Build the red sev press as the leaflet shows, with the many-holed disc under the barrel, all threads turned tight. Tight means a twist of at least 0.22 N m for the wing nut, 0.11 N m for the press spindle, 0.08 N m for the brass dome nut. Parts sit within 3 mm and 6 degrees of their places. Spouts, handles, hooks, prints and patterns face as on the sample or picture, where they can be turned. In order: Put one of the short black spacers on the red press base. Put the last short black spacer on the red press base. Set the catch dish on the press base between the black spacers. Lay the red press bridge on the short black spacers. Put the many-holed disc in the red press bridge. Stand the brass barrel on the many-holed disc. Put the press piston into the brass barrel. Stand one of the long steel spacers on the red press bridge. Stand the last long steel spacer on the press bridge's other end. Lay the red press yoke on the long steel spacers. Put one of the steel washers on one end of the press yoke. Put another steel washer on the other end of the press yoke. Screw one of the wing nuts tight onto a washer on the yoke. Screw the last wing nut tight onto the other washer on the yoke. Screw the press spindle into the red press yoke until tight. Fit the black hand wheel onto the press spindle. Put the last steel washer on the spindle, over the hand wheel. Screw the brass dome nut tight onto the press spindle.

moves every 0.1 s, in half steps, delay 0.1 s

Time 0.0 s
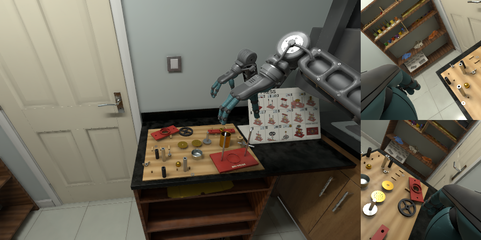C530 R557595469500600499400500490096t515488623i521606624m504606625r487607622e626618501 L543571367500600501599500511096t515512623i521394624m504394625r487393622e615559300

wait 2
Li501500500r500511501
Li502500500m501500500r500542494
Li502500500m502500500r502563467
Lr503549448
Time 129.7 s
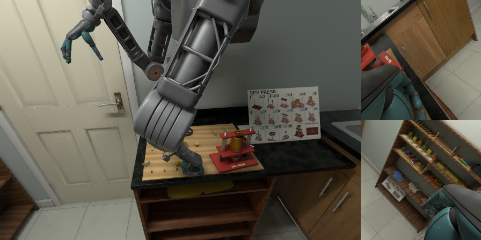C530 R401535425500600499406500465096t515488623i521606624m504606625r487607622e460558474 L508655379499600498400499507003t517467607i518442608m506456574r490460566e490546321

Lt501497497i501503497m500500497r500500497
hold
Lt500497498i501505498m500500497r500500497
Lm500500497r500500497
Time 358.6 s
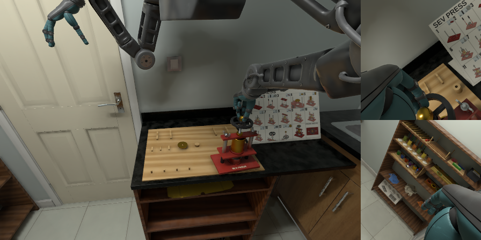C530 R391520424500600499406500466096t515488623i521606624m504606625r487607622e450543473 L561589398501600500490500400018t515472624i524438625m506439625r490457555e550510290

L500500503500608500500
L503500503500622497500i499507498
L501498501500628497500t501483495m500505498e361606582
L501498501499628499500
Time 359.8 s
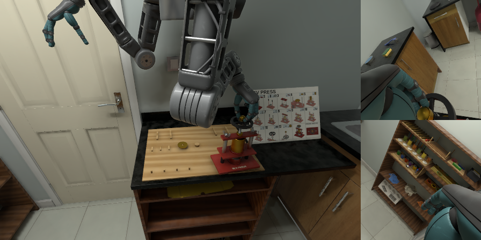C530 R391520425500600500406500466096t515488623i521606624m504606625r487607622e450543473 L560590396501600499442501582018t515471624i524438625m506438625r490457555e505546345

L499500501499518501500
hold
Lt500489497i499506498m500504499
hold
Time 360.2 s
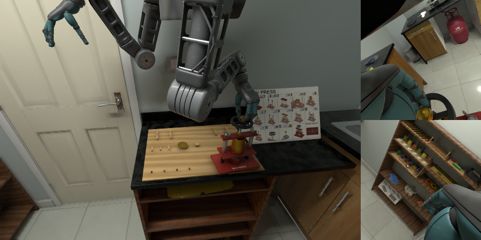C530 R391520425500600499406500466096t515488623i521606624m504606625r487607622e450543473 L560590396500600499453501588018t515471624i524438626m506438625r490457555e504546348

hold
L499500501501494501500t500492498i499505499m500503499
L499500501501482501500t500497500i499502500m500501500
L500500500500450500500t500501500i500499500m500499500
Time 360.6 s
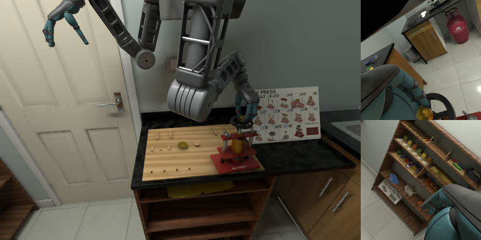C530 R391520425500600499406500466096t515488623i521606624m504606625r487607622e450543473 L560590397500600499451501587018t515471624i524437626m506437626r490457555e504546346

L501500501500416500500t501503500i500497500m500497500e532494412
L501500501500392500500t500505500i500495500m500496500
L501500499499382501500t500506500i499494499m500494499r500502504
L500500500499380501500t500503500r500503506
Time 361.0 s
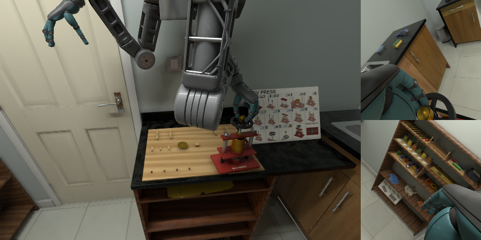C530 R391520425500600499406500466096t515488623i521606624m504606625r487607622e450543473 L560590397500600499410501544027t515475624i524432626m506433626r490457555e512543326

L501498499500378500500i500498500m500498500r500502507
L501498501501378501500r500501506
L501500499501378501500i500501500r500500504
L501500501501380501500r500500503
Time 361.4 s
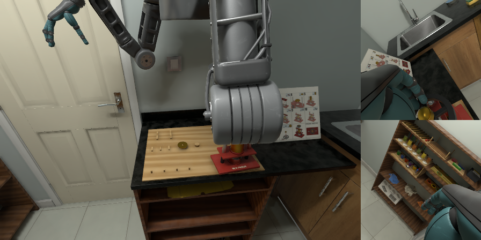C530 R391520425500600499406500466096t515488623i521606624m504606625r487607622e450543473 L560590397501600498408500461032t515477624i524429626m506430625r490460564e529530302

L501500499501380501500
L503498500501388501500
L504498499501398501500
L504498502501408501500
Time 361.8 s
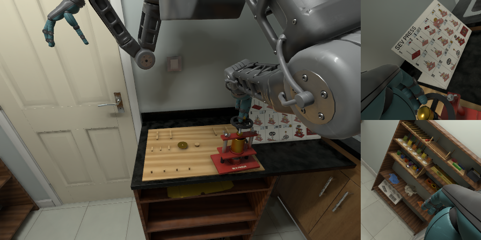C530 R391520425500600499406500466096t515488623i521606624m504606625r487607622e450543473 L560589398502600499465500406032t515477624i524430625m506430626r490459566e549511291

L504500502501416501500
L504500502501422501500
L503500503501424501500
L503498503500424503500
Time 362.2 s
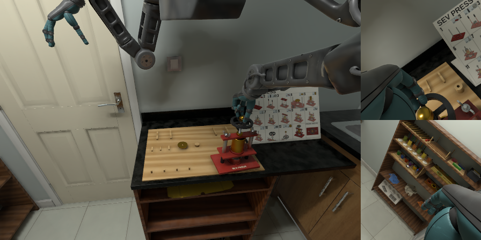C530 R391520425500600499406500466096t515488623i521606624m504606625r487607622e450543473 L561589398502600500522500402032t515477624i524430625m506430626r490459566e563501293

L503498503500424503500
L503498503499418501500
L501500501500404500500e543508550
L500500503500388500500
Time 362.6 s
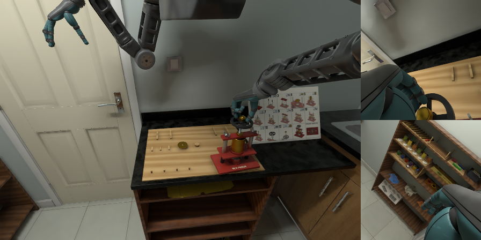C530 R391520425500600499406500466096t515488623i521606624m504606625r487607622e450543473 L561589398502600501570499428032t515477624i524430625m506430626r490459566e573499300

L500498503499380501500e540534580
L501498504499376501500e535540590
L500500503499376501500e529542595
L503500503500378500500e524538599
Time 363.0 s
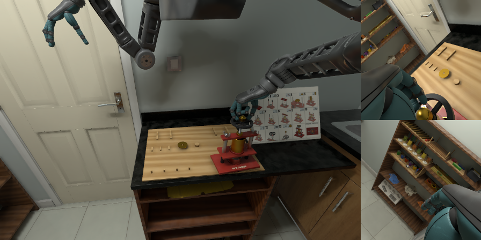C530 R391520425500600499406500466096t515488623i521606624m504606625r487607622e450543473 L560589399501600502600499503031t515477624i524430625m506430626r490459566e580505317

L503500503499378499500e520530597
L500500503499378499500
L500500503499378499500
L504500502497380497500t500496500i500504500m500505500
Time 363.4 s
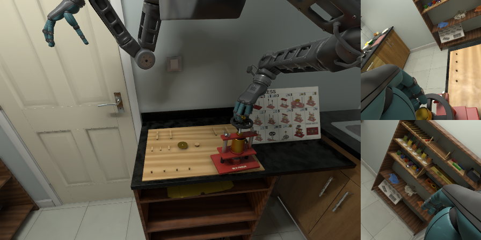C530 R391520425500600499406500466096t515488623i521606624m504606625r487607622e450543473 L560589399499600503563499577031t515477624i524430625m506430626r490459566e585508336

L503500500497384497500
L500498500499398499500t500496500i500505500m500506500
L500498500500432500500t500496500i500505500m500501499e507490537
Li500505500
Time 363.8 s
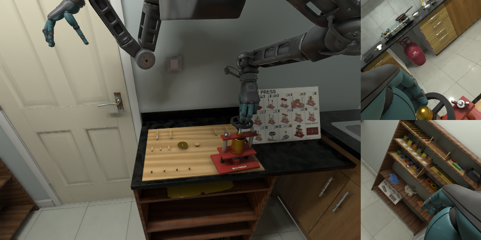C530 R391520425500600499406500466096t515488623i521606624m504606625r487607622e450543473 L560589399499600502492498600023t515472624i524435625m506435626r490459566e589505349

L500502500500516500500t500496501i499500500
L500500503500552500500t501498499i499502499m500502499
L500500500500588500500t501492497i499506498m500505499r500500498
L500502500500612500500t501487496i499510498m500508498r500500497
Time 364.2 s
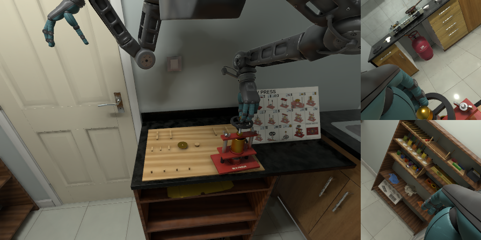C530 R391520425500600499406500466096t515488623i521606624m504606625r487607622e450543474 L560589399499600501509499600020t515470624i524435626m506435625r490459566e587507344

L500500500500624500500t500491497i499508498m500506498r500500497
L499500501501624499500t500490497r500500497
L499500501501624499500r500500497e463510396
L500500503503624500500r500500497
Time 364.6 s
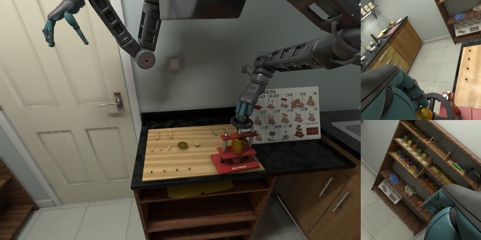C530 R391520425500600499406500466096t515488623i521606624m504606625r487607622e450543473 L560589399501600501581499558018t514470624i524437625m506436625r490459562e582509325

L500500500501626501500t502490498i499505499r500500497
L500500500500626500500
L499500501501624499500m500504499r500499497
L500500503501622499500
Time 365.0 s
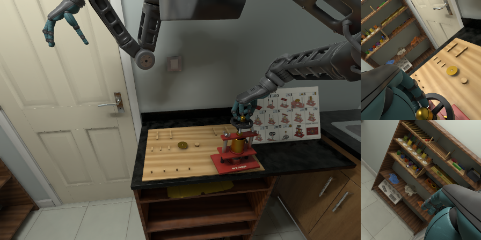C530 R391520425500600499406500466096t515488623i521606624m504606625r487607622e450543473 L561589398501600500597499474019t514471624i523437626m506437624r490459558e571507305

L500500503503610500500t502488496m500504499
L500500503503600500500t502486496i499506498m500505498r500499499
L500500503501592499500t502483495i499507498m500506498e453498459
L500500503501586499500r500499499
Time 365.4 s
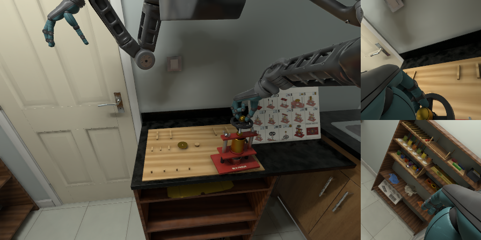C530 R391520424500600499406500466096t515488623i521606624m504606625r487607622e450543473 L561589398501600500552499415018t515471624i523438625m506437625r490458556e562504293

L500500503501582499500
L500500503501582499500
L498500504501586499500e420554491
L500500506501588499500
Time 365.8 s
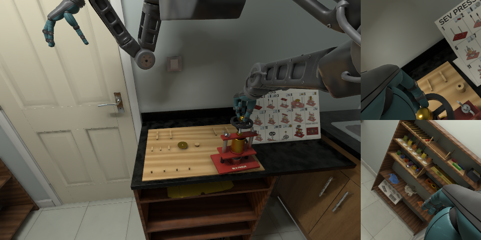C530 R391520425500600500406500466096t515488623i521606624m504606625r487607622e450543473 L561589397501600500498500400018t515471624i523438625m506437625r490457555e550510290

L500500506501598499500
L501500504501612499500e367594544
L501500504500624500500
L503500503499628499500e383594597
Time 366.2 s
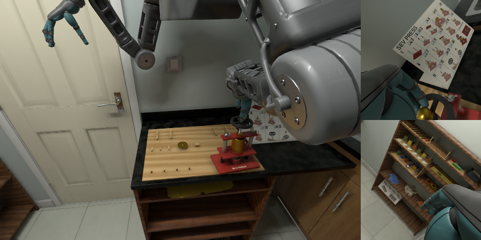C530 R391520424500600500406500466096t515488623i521606624m504606625r487607622e450543473 L560590397500600500433500425018t516471624i524438626m506438625r490457555e525527297

L503500503499628499500t499484495m500504498
L503500503499628499500
L500500503499628499500
L500500503497628500500e457546641
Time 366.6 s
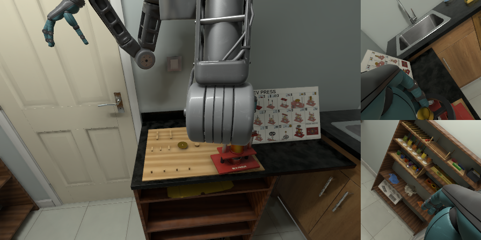C530 R391520425500600500406500466096t515488623i521606624m504606625r487607622e450543474 L560590397500600500400500504018t516471624i524438626m506438624r490457555e506541321

L500502503497624500500e509536621
L501500501497620500500e515526613
L500500503497596500500
L500500503499560501500
